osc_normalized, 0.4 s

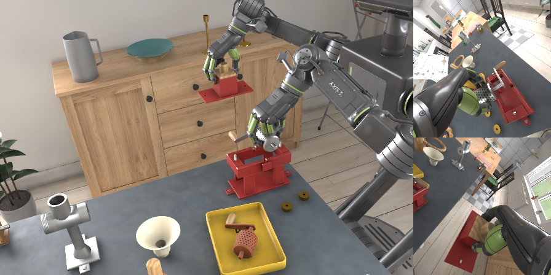R 470 -203 225, 0 -1 -100, 100 0 0, 52, tips 15 11 124, 24 78 125, 7 79 125, -10 43 56, -22 42 51. L 473 93 181, 1 0 -100, -100 0 -1, 41, tips 16 -18 124, 24 -74 125, 6 -74 125, -10 -43 56, -22 -42 51. Base. Camera 870 861 779, -24 -79 -56, -93 35 -8

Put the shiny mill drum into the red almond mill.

[-0.001, -0.003, 0.000, 0.000, 0.000, 0.000, 0.22, 0.000, 0.000, 0.000, 0.000, 0.000, 0.000, 0.000, 0.000, 0.000, 0.000, 0.000, 0.000, 0.000, 0.000, 0.000, 0.051, -0.205, -0.190, 0.000, 0.000, 0.000, 0.45, 0.000, 0.000, 0.000, 0.000, 0.000, 0.000, 0.000, 0.000, 0.000, 0.000, 0.000, 0.000, 0.000, 0.000, 0.000, 0.000, 0.000, 0.000]
